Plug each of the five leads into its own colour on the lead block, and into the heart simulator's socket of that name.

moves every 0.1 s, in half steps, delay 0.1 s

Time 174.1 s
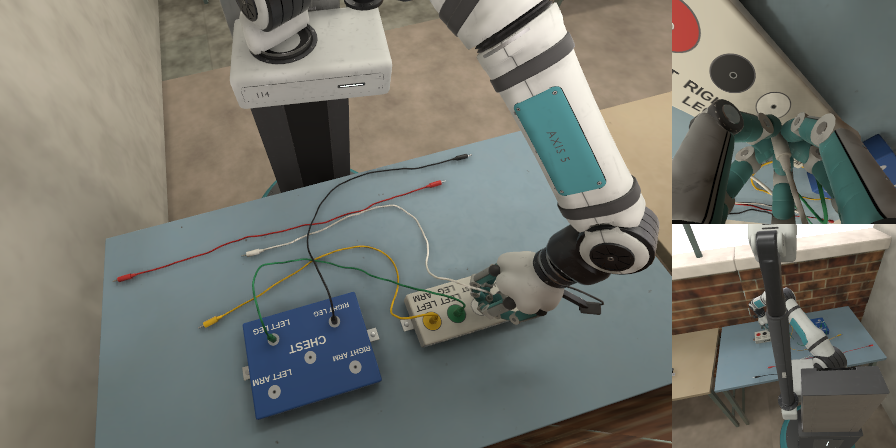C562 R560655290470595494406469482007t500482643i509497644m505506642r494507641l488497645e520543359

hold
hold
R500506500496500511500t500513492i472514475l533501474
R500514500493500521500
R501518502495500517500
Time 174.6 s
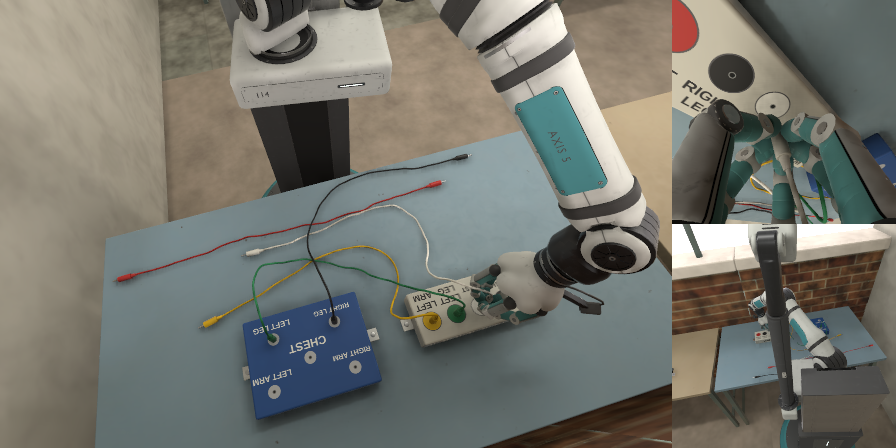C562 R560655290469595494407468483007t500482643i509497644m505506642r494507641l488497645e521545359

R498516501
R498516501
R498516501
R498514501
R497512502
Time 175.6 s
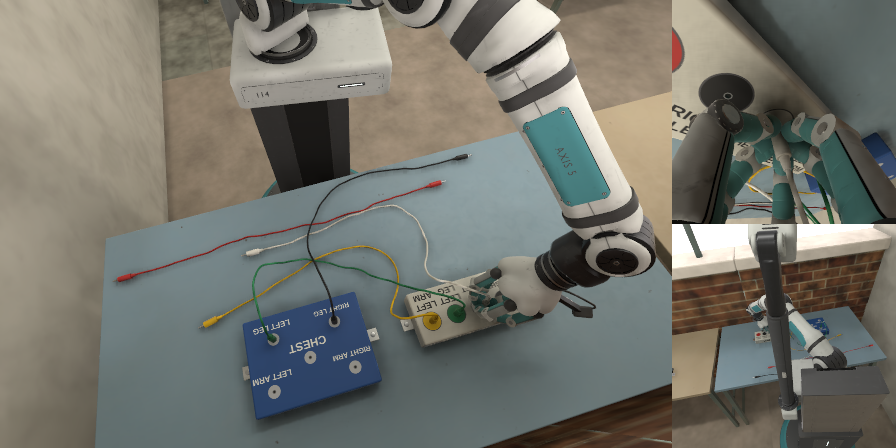C562 R560660290460591491410459484007t500482643i509497644m504506642r494507641l488497645e524551358

Rt500507497i484508489m492489491r507491493l519502489
Rt500500501i499500500m500499500r500499500l501500500
Rt500499500i501500500m500501500r500501500l500499500
Rm500500499r500500499l500499499
Rt500499499i500500499m500500499r500500499l500499499
Ri500500499m500500499r500500499
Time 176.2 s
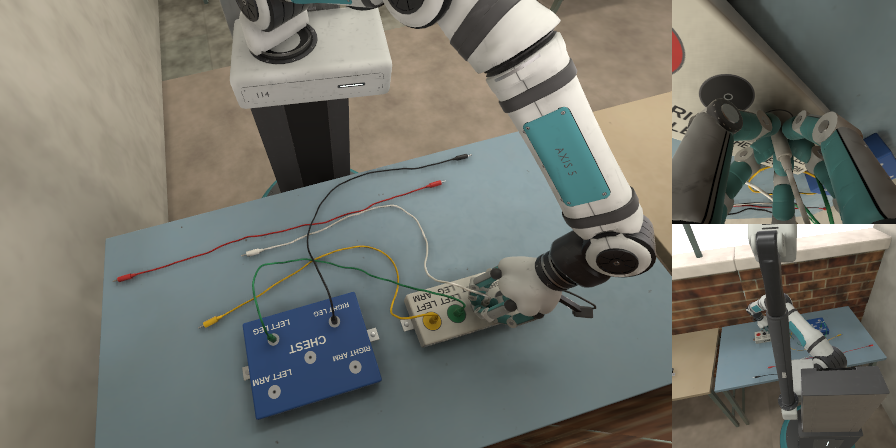C562 R560661290460591491410459484011t500481644i512496646m506508643r493509642l486497646e524551358

Rt500498500i501500499m500501499r499500499l499499499
Rt500498500
R498496501501500492500t500498500l500499500
R498488501504498476500
R496480501507498467500t500498501i502500500m502502501r499503501l498499500
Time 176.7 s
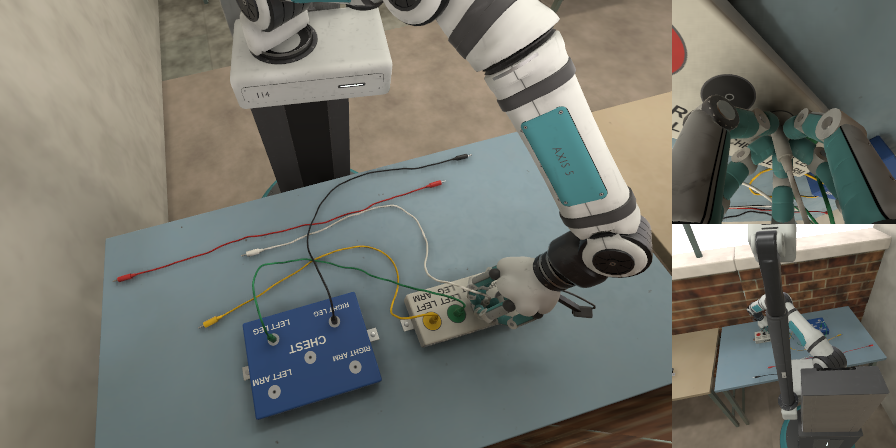C562 R560660290464593492408464483014t500479643i513496645m507509642r491510641l485496645e524550358

R496478501509500463500t500498502i505499501m504505502r498505503l496498501
R498478501509500463500t500497503i506498502m505506504r497506505l496498502
R498478501509500463500t500500503
R498484501506500472500t500502501
R497492500502502486500t500504500
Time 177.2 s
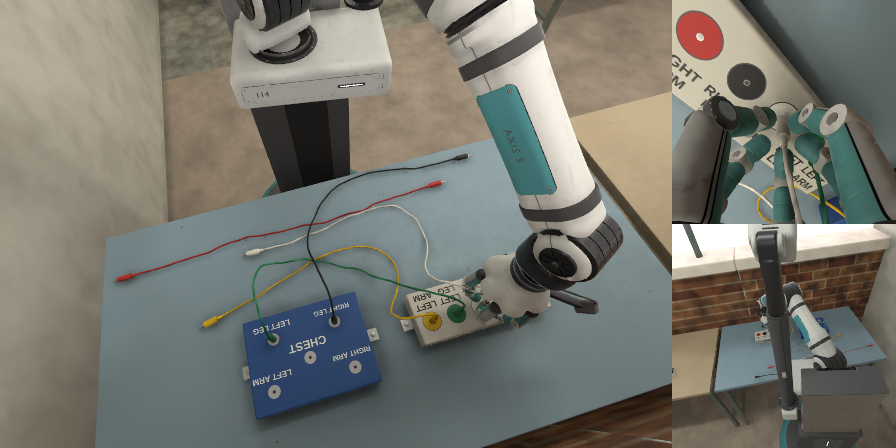C562 R561655290497600499402497481025t500476647i518494646m511515646r488516646l481494647e513536358

Rt500505498i493502497m496494497r504495497l508503496
R497500502502500499500t500501500i501500500m500501500r500500501l501500500
Rt500503501i498501501m499499501r502498501l502501501
Rt500503501i498501501m499499501r501499501l502501501
Rt500504500r503496500l504501500
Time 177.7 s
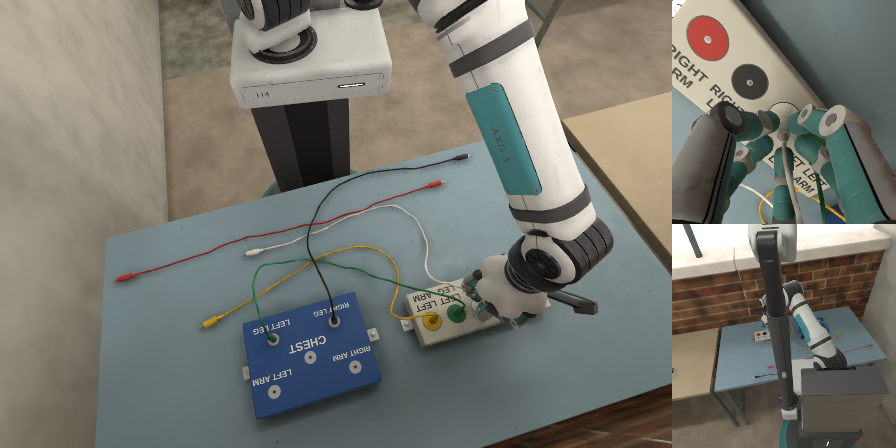C562 R561654290501600500402501481020t500481647i517495647m510514646r489514647l483495647e511535358

Rt500505500i495502500m497496500r503496500l505502500
Rt500505500i496501500m497496500r503496500l505501500
Rt500505500i495501500r503496500l505501500
Rt500505500i495501500m497496500r503496500l505502500
Rt500505500i495502500m497496500r503495500l506502500
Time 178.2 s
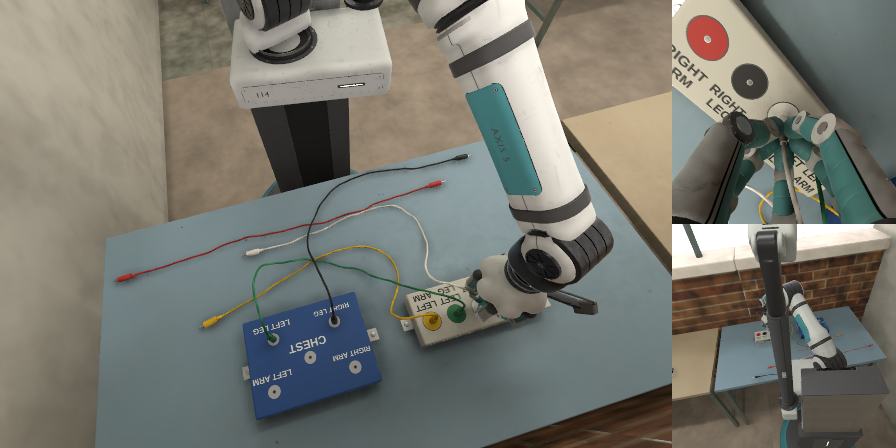C562 R561654290500600500402500481008t500488647i511496647m507510647r493510647l489496647e511535358

Rt500506499i493502501m496495499r501499499l501500499
R498502501t500507499i493502501m498496500
Rt500508496i489504493m493491494r507490494l512504494
Ri489503491m494490493r508489494l514505495
R497508502t500508495i488503491m493489492r509487494l515505496
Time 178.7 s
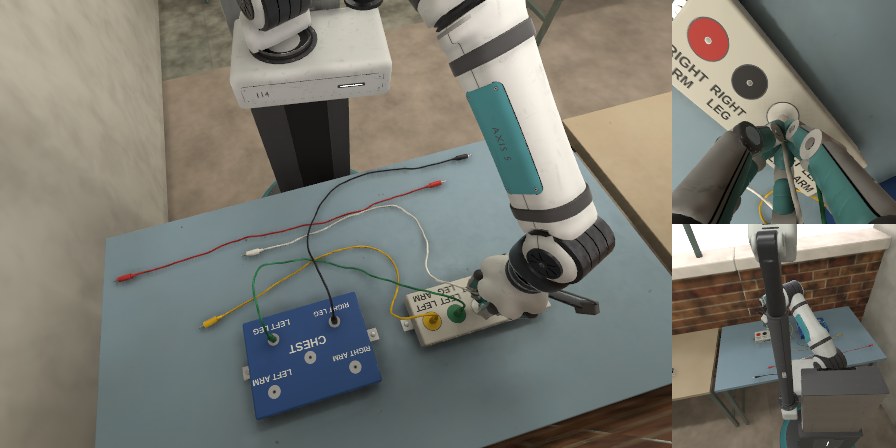C562 R561654290501600500402501481003t500492648i508498649m505508648r494509648l491497648e511535358

R497512502t500509495i487504491m492489492r509487493l516506494
R497518502t500510494i485505490m491488491r509487491l517506492
R498524501t500511493i484505489m490487490r510486490l518506490
R498530501t500512493i483506489m489486489r510485489l519506489
R497530500i482506488m488485488r511483488l521506488
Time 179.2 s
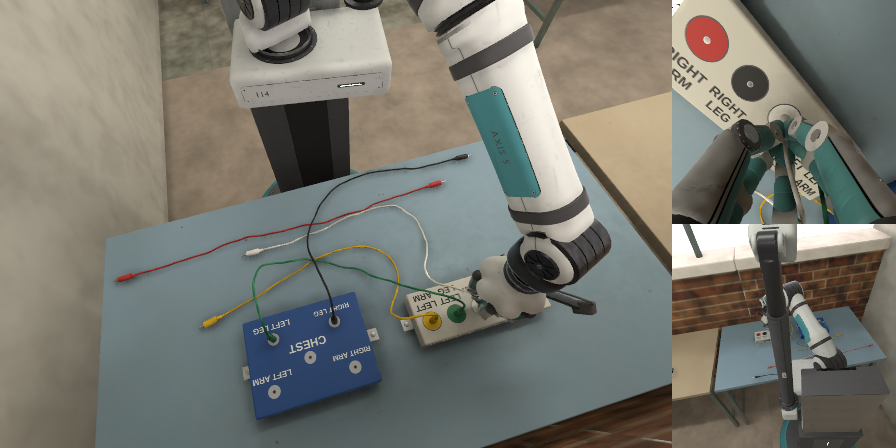C562 R561655290501600500402501481002t500492647i509497648m506507648r496508648l492499650e511535357

R497534500t500513492i481506487m488484487r511482487l522506487
Rt500514491i480507486m487483487r512481486l524506486
Rt500515491i478507485m486482486r513480485l525507485
Rt500516490i477507484m486481484r514479484l526507483
Ri476508483m485480483r514479483l527507482
